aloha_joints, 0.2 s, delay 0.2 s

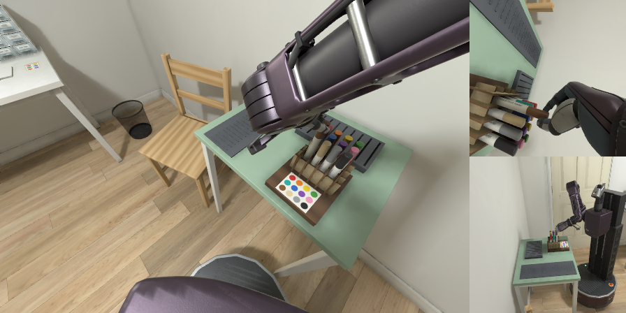R joints 156 0 -132 127 88 -75 75, 424 -79 181, 20 -77 -61, 97 24 2, 5, tips 13 27 104, 13 51 105, 6 37 55, -8 36 48, -18 35 44. Torso joints 496. Base. Camera 122 20 410, 59 17 -79, 28 -96 0
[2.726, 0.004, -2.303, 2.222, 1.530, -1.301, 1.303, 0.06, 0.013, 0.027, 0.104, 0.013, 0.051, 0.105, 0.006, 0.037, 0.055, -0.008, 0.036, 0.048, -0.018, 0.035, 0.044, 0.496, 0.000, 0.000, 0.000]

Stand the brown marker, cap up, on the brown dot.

[2.621, -0.020, -2.303, 2.259, 1.452, -1.350, 1.429, 0.00, 0.014, 0.032, 0.103, 0.014, 0.046, 0.104, 0.006, 0.038, 0.055, -0.008, 0.036, 0.047, -0.018, 0.035, 0.044, 0.496, 0.000, 0.000, 0.000]
